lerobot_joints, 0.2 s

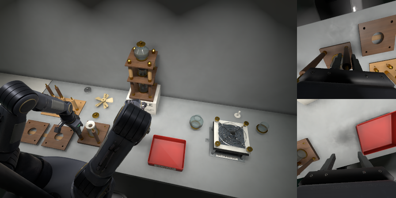R joints 22 20 16 118 -36 46 32, 382 -278 981, 1 0 -100, -23 -97 0, 72. L joints -61 53 -48 122 36 31 153, 354 78 918, 1 1 -100, 31 95 1, 30. Torso joints 585. Base. Camera -119 -472 1887, 63 15 -77, 21 -98 -2
{"right_j1.pos": 22.1, "right_j2.pos": 19.7, "right_j3.pos": 15.8, "right_j4.pos": 118.1, "right_j5.pos": -36.1, "right_j6.pos": 45.8, "right_j7.pos": 32.4, "right_grip.pos": 65, "left_j1.pos": -60.7, "left_j2.pos": 52.7, "left_j3.pos": -47.7, "left_j4.pos": 121.9, "left_j5.pos": 35.7, "left_j6.pos": 30.8, "left_j7.pos": 153.3, "left_grip.pos": 27, "t1.pos": 585.1, "forward.pos": 0.0, "left.pos": 0.0, "turn_left.pos": 0.0}

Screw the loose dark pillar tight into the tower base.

{"right_j1.pos": 22.1, "right_j2.pos": 19.7, "right_j3.pos": 15.8, "right_j4.pos": 118.1, "right_j5.pos": -36.1, "right_j6.pos": 45.8, "right_j7.pos": 32.4, "right_grip.pos": 65, "left_j1.pos": -61.2, "left_j2.pos": 53.1, "left_j3.pos": -48.3, "left_j4.pos": 121.7, "left_j5.pos": 36.6, "left_j6.pos": 31.3, "left_j7.pos": 155.4, "left_grip.pos": 27, "t1.pos": 585.2, "forward.pos": 0.0, "left.pos": -0.1, "turn_left.pos": 0.0}
